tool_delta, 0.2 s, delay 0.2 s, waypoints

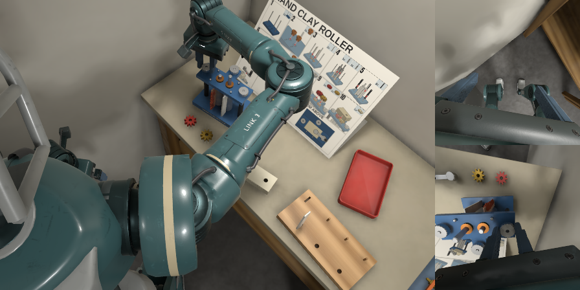R -8 818 658, 0 100 1, -90 0 43, 27. L -349 959 378, 2 99 17, 99 1 -13, 110. Base. Camera 981, 3 89 45, 100 -3 0

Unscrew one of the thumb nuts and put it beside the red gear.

R500499501500501446494 L500500500 B500500500
